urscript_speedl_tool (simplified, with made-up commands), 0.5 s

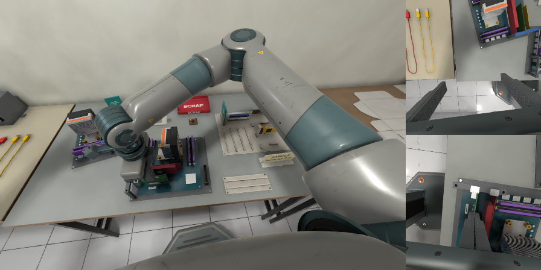R -174 497 208, 0 100 0, -10 0 99, 0. L -554 259 191, 0 100 0, 97 0 23, 128. Base. Head -12 52. Camera 565, 0 79 62, 100 0 0

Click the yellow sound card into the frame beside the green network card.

right: speedl(in_tool([-0.001, -0.002, -0.031, 0.00, 0.00, 0.00]), a=5)
right: rq_move(230)
left: speedl(in_tool([0.000, 0.000, 0.000, 0.00, 0.00, 0.00]), a=5)
left: rq_move(0)
set_base([0.000, 0.000, 0.000])
set_head([0.00, 0.00])
